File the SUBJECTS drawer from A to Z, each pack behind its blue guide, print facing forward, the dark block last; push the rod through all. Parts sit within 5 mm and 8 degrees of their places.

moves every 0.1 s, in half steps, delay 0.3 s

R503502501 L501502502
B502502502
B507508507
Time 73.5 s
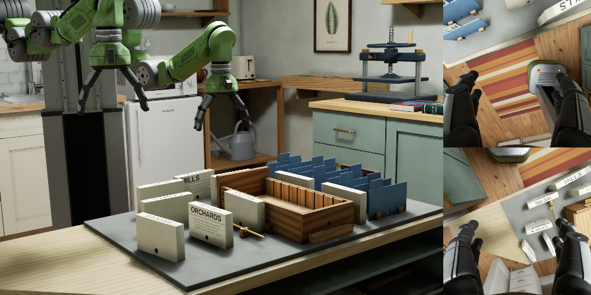C511 R435542591500600500597500524126t518426647i518574647m482574647r482426647e389496651 L499568677500600500403500476126t518574647i518426647m482426647r482574647e446533725

L506504501 B514517514
B521526520
B527534526
B531540532
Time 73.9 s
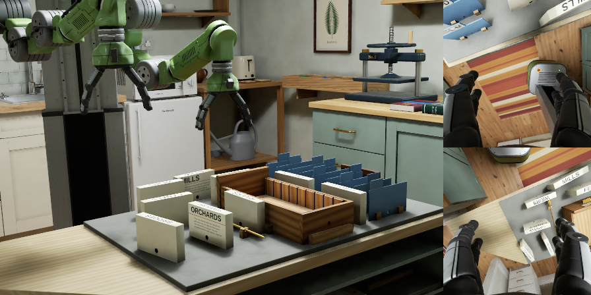C511 R438542591501600500597499525126t518426647i518574647m482574647r482426647e392496650 L501567678501600500403501475126t518574647i518426647m482426647r482574647e448533724

B535545536
B538549539
R499498503 B540552541
B541553541
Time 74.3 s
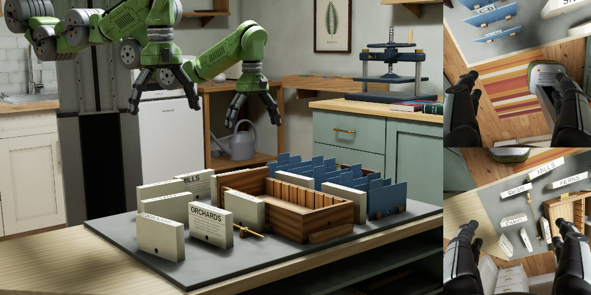C511 R475543588500600500594500535126t518426647i518574647m482574647r482426647e424495642 L529568680500600500406500465126t518574647i518426647m482426647r482574647e472533721

B541554540
B539551540
B535547538
B532542535
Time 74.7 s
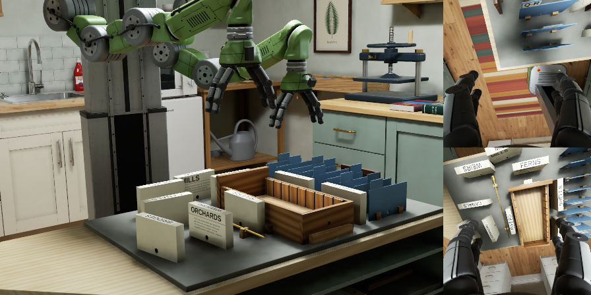C511 R516543588500600500590500545126t518426647i518574647m482574647r482426647e452496637 L559568686500600500410500455126t518574647i518426647m482426647r482574647e492533722

B528535529
B523527523
B517519516
B510511510
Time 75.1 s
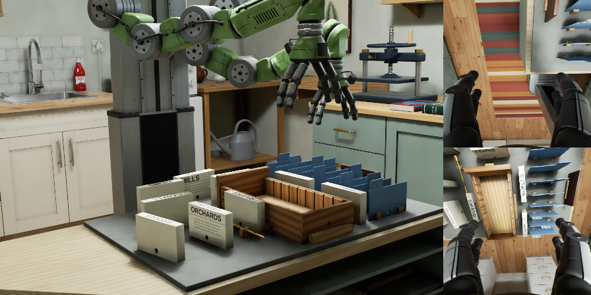C511 R555542596500600500584501554126t518426647i518574647m482574647r482426647e486497635 L587568698500600500416500446126t518574647i518426647m482426647r482574647e517533724

hold
hold
hold
hold
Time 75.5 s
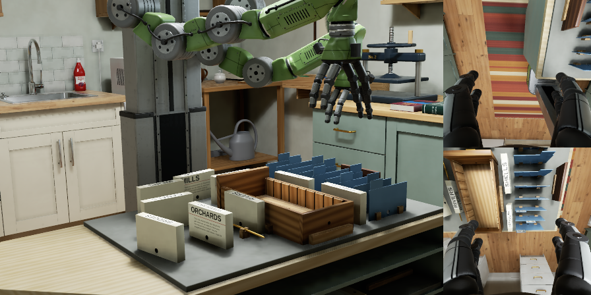C511 R570543597500600500582500558126t518426647i518574647m482574647r482426647e503496635 L597568701500600500418500442126t518574647i518426647m482426647r482574647e528533726

hold
hold
hold
hold
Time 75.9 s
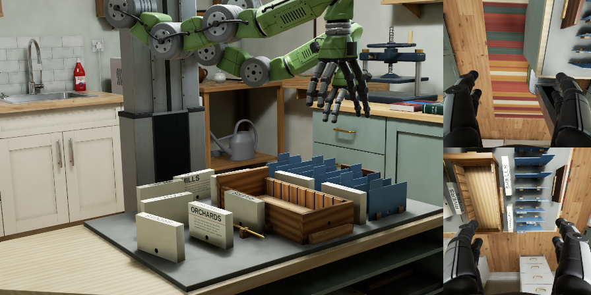C511 R568542598500600500582500558126t518426647i518574647m482574647r482426647e503496636 L596567701500600500418500442126t518574647i518426647m482426647r482574647e528533726

hold
hold
R493502504
R493506511
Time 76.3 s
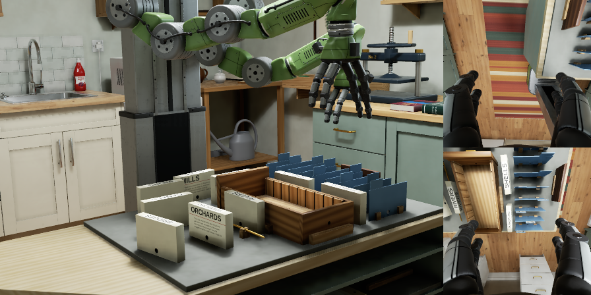C511 R569543598500600500582500558126t518426647i518574647m482574647r482426647e503496636 L597568701500600500418500442126t518574647i518426647m482426647r482574647e529533726

R487512529
R478516549
R465526576
R455532598
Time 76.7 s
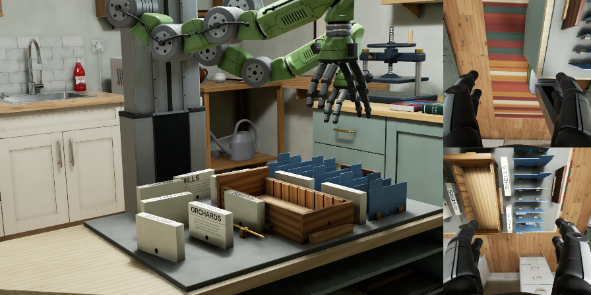C511 R568544601500600500582500558126t518426647i518574647m482574647r482426647e501499638 L597568701500600500418500442126t518574647i518426647m482426647r482574647e529533726

R450538613e445548567
R447542620
R446544622
R448544621
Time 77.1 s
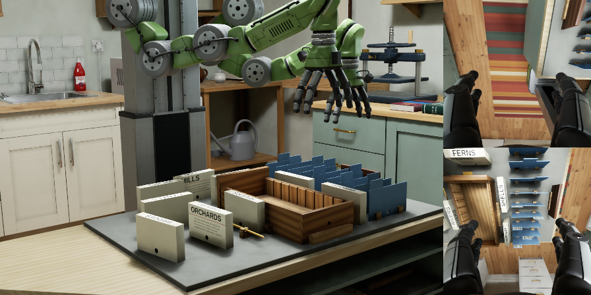C511 R561549617501600500582500558126t518426647i518574647m482574647r482426647e495508646 L596568701500600500418500442126t518574647i518426647m482426647r482574647e529533726

R451542615
R454540608
R461532590
R471526567
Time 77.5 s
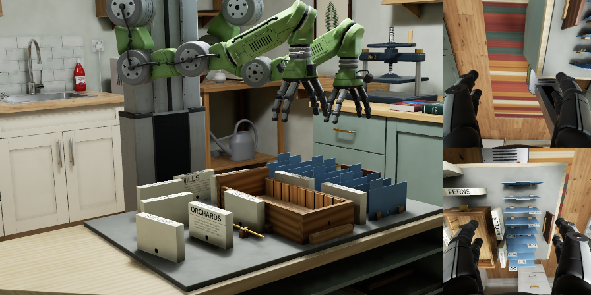C511 R549559646501600499582500558126t518426647i518574647m482574647r482426647e477522664 L596568701500600500418500442126t518574647i518426647m482426647r482574647e529533726

R482516539
R489510521
hold
hold
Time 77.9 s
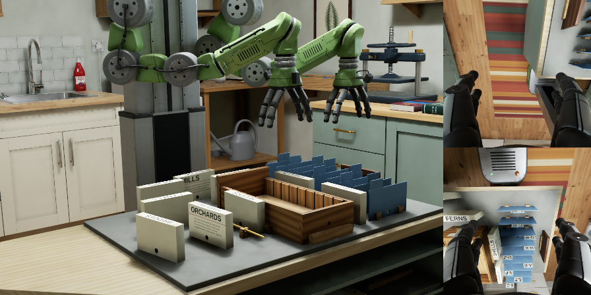C511 R543563660501600499582500558126t518426647i518574647m482574647r482426647e471527669 L596568701500600500418500442126t518574647i518426647m482426647r482574647e529533726

hold
hold
hold
R496502500
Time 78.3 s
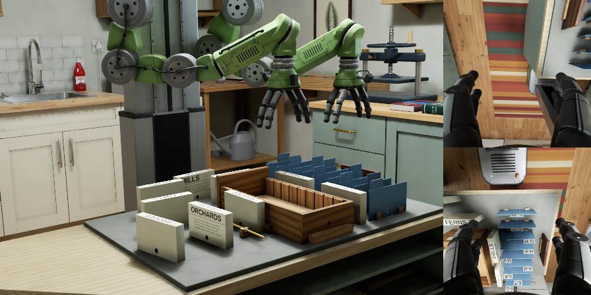C511 R543564662500600500582500558126t518426647i518574647m482574647r482426647e470528670 L596568701500600500418500442126t518574647i518426647m482426647r482574647e529533726

hold
hold
R497502502
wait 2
R504502495 L504500495
R512502488 L512496488
R521502477 L525494480
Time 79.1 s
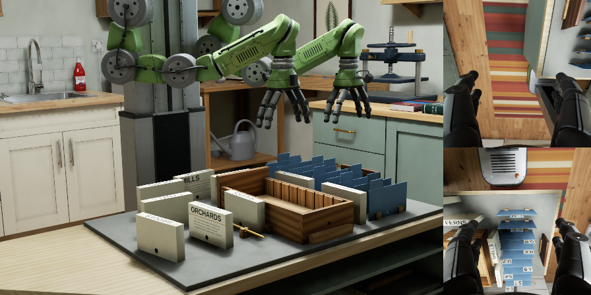C511 R542564662500600500582500558126t518426647i518574647m482574647r482426647e470528670 L596568701500600500418500442126t518574647i518426647m482426647r482574647e529533726

R523502465 L533494473t500497500i500503500m500503500r500497500
R501504452 L527494476500504500500t500492500i500509500m500509500r500491500
R473506441 L516496481499508498500t500488500i500512500m500512500r500488500
R439508427 L502498485499516498500t500490500i500511500m500511500r500489500
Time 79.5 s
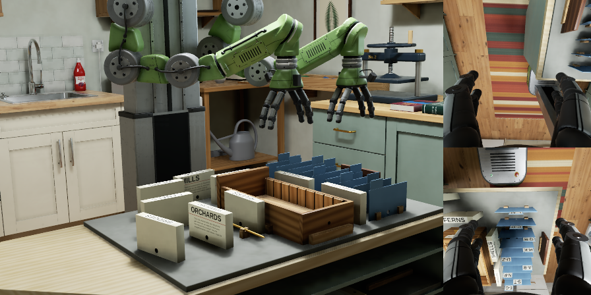C511 R545564660500600500582500558126t518426647i518574647m482574647r482426647e473527669 L599567699500600500418500442126t518574647i518426647m482426647r482574647e533533724

R410508412 L494500487499522498500t500492500i500511500m500511500r500489500
R390510398 L490502483499532498500t500494500i500511500m500511500r500489500
R380514386e434516484 L491506477500542500500t500495500i500511500m500511500r500489500
R375516377e443518484 L491508470500554500500t500494500i500511500m500511500r500489500
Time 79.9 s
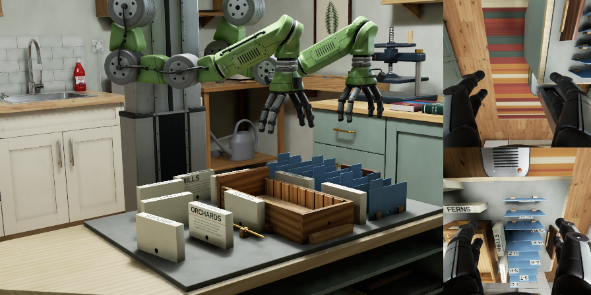C511 R538566644500600500582499558126t518426647i518574647m482574647r482426647e466528664 L604566694500600500414500450106t518561647i518440647m482440647r482560647e538531722

R373516374e453512484 L490508464500564500500t500493500i500511500m500511500r500489500
R372514372 L486510459500576500500t500492500i500511500m500511500r500489500
R371514375 L486510455499584498500t500491500i500512500m500512500r500488500
R370514376e481502462 L485510448499594498500t500491500i500512500m500512500r500488500e504502483
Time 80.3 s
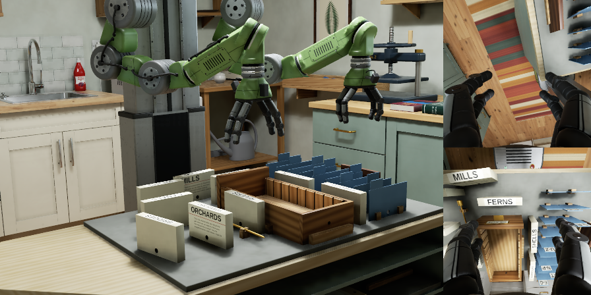C511 R516568623501600501582499558126t518426647i518574647m482574647r482426647e455532662 L603567689500600500403500476087t518555647i518451647m482451647r482549647e538531720

R373514378 L483512445500600500500t500491500i500512500m500512500r500488500
R383514387 L481514443500606500500t500491500i500512500m500512500r500488500
R395510398e494494468 L482512441498608501500t500488500i500513500m500513500r500487500e507496477
R414508417 L482514441498610501500t500488500i500512500m500512500r500488500
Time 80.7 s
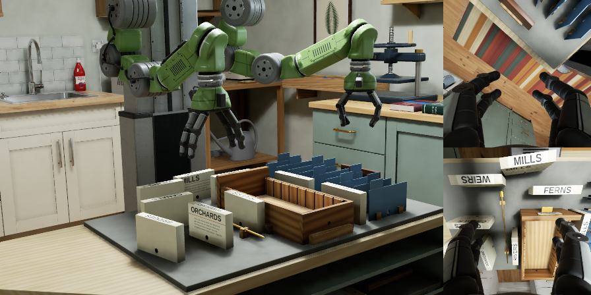C511 R485571592501600501582498558126t518426647i518574647m482574647r482426647e447533653 L600569677500600500412500547060t518542647i518467647m482467647r482533647e538531716

R434506435 L482512441498610501500t500487500i500506500m500506500r500494500
R455504457 L483512442499610498500t500487500i500505500m500505500r500495500
R474504476 L483512442499612498500t500498499i500504499m500504499r500496499
R488502491 L483514442498612501500t500496498i500510497m500510497r500490497
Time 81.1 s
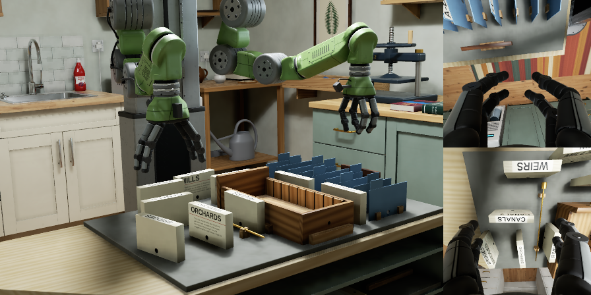C511 R465573572501600501582499558126t518426647i518574647m482574647r482426647e444531642 L596572664500600500474499597031t518528647i518481647m482481647r482519647e539529711

R496500498 L482514441498612501500t500495500i500501500m500501500r500499500
L484514439498610501500t500495499i500503499m500503499r500497499
L485512441499610498500t500493499i500506498m500506498r500494498
R498502501 L484512444499608498500t500501500i500498500m500498500r500502500
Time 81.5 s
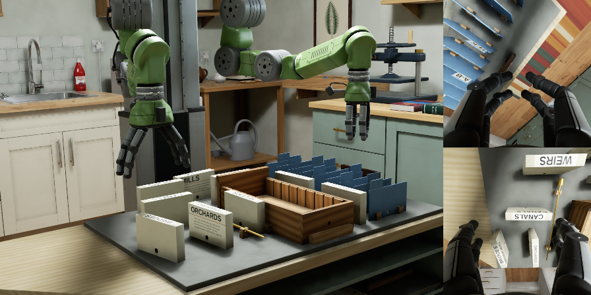C511 R460573567500600501582499558126t518426647i518574647m482574647r482426647e444531640 L593574652500600501546500589019t518521646i518486646m482486646r482514646e540527707

L483512445498606501500t500500501i500495501m500495501r500505501
L484512447498600501500i500494502m500494502r500506502
L486510450497594499500
L487510456497584499500
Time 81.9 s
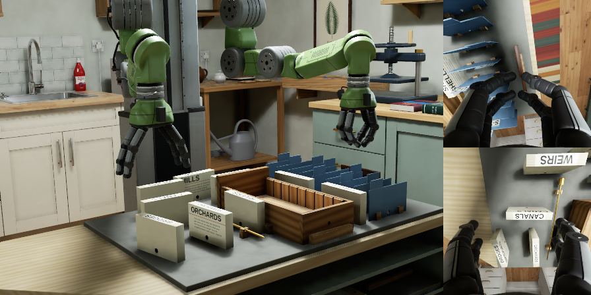C511 R460573567500600500582500558126t518426647i518574647m482574647r482426647e444531640 L589577638500600501599500517010t518515646i518489645m482489645r482511645e542523697

L489508462497574499500
L490506469499562498500
L491506475499552498500
L495506480498540501500
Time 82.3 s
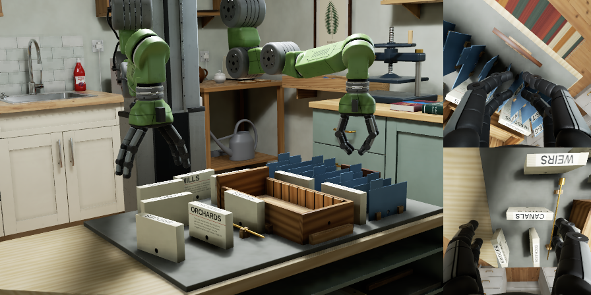C511 R460573567500600500582500558126t518426647i518574647m482574647r482426647e444531640 L586579628500600501591501458015t518515646i518485647m482485647r482515647e543521692

L496504486498530501500
L498502492499520498500
L497502495499514498500
hold
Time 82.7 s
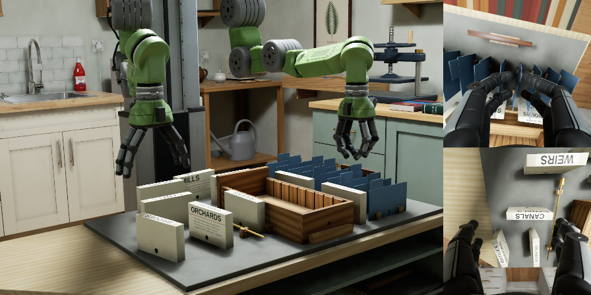C511 R460573567500600500582500558126t518426647i518574647m482574647r482426647e444531640 L584581621500600500567500425015t518515646i518485647m482485647r482515647e544519687

L498502501500502500500
hold
hold
hold
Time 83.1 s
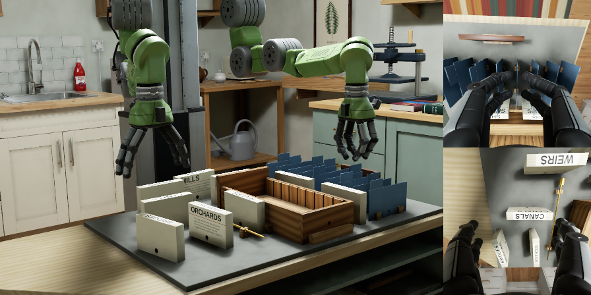C511 R460573567500600500582500558126t518426647i518574647m482574647r482426647e444531640 L584581620500600500557500418015t518515646i518485647m482485647r482515647e544519686

hold
hold
R502500503 L500500504
hold
L500502504
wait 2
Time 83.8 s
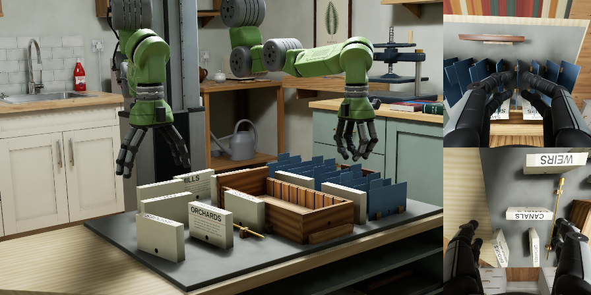C511 R460573567500600500582500558126t518426647i518574647m482574647r482426647e444531640 L584581620500600500557500418015t518515646i518485647m482485647r482515647e544519686

R499502498500506500500
R500506488500514500500 L499504503498502501500
R502514468500534500500e503498486 L499512503e503514498
R502522447500558500500 L499522503501500502500
R503530425500580500500 L499530503
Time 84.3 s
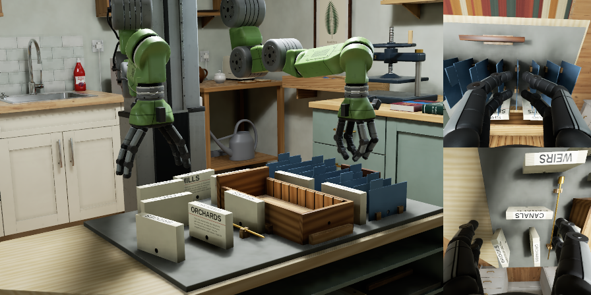C511 R460573566500600500584500555126t518426647i518574647m482574647r482426647e444531640 L584581620500600500557500418015t518515646i518485647m482485647r482515647e544519686

R504532408498594501500 L500532500t500498500i500503500m500503500r500497500
R504536404497598499500 L498524501t500495500i500505500m500505500r500495500
R503534406497598499500 L499510503i500505500m500505500r500495500
R502530419497590499500 L498504504t500495500i500505500m500505500r500495500
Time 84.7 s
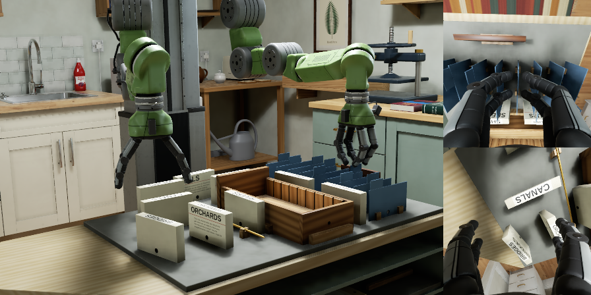C511 R461579553500600501599500511126t518426647i518574647m482574647r482426647e445531629 L584586620499600500557501418015t518515646i518485647m482485647r482515647e544522686

R502522435496574500500 Lt500495500i500505500m500505500r500495500
R503514458496550500500 Lt500495500i500505500m500505500r500495500
R502508477497526499500 Lt500495500i500505500m500505500r500495500
R502504492497510499500 Lt500498498i500505497m500505497r500495497
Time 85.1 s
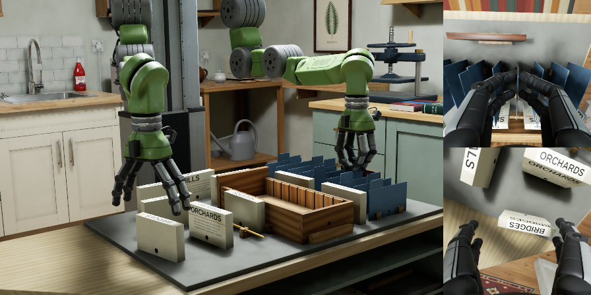C511 R461586534500600502584501445126t518426647i518574647m482574647r482426647e448529611 L584588620499600500557501418003t518509646i518490647m482490647r482510647e544524686

Lt500495497i500510495m500510495r500490495
L502500503t500492495i500514493m500513493r500487493
L502496503i500512494
L499480503r500488494
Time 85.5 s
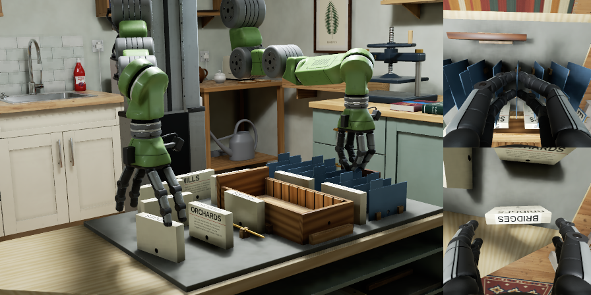C511 R461587529500600501572501431126t518426647i518574647m482574647r482426647e448526605 L584588620499600500557501418000t518507647i518493647m482493647r482507647e544524686

Re502494496 L499462503e502494496
L499440503e502486496
L495426503e501474494
Re502500499 L482418502e497460495
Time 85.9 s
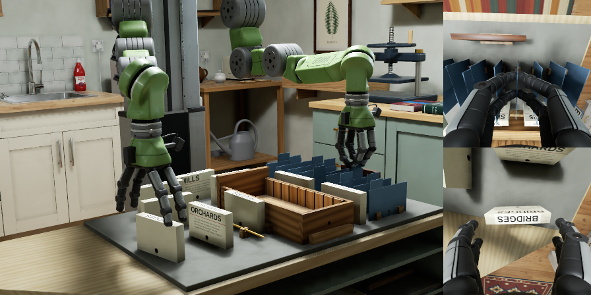C511 R462587529500600500573500431126t518426647i518574647m482574647r482426647e448526605 L584585620499600500557501418000t518507646i518494646m482493646r482507646e544523686

L465424500499500503500
L438440498498500504500
L411458496498500504500
L391480494499500506500
